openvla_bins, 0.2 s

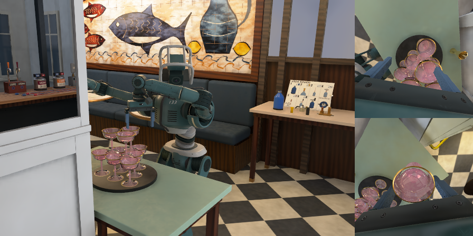R -575 -24 1748, -2 97 23, -36 -22 91, 94. L -179 34 1452, -2 97 23, -93 7 -37, 110. Base. Camera 1512, 2 -97 -23

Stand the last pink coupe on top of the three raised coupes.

159 117 101 128 128 128 198 156 129 122 128 128 128 255 128 128 128
